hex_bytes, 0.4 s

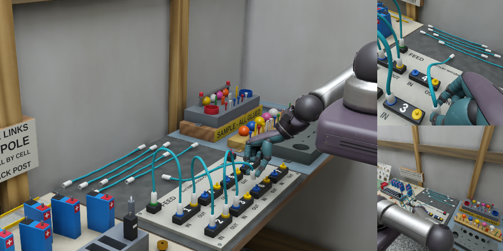R 203 615 1298, -19 92 -36, -87 1 49, 4, tips 15 33 124, 15 60 126, 7 44 65, -10 42 58, -21 41 52. Base. Camera 714, 1 35 94, 100 -3 0

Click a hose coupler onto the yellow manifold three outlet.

8B47FA8E87F295B7E2FFF800800800800800800800800800800800800800800800800800800
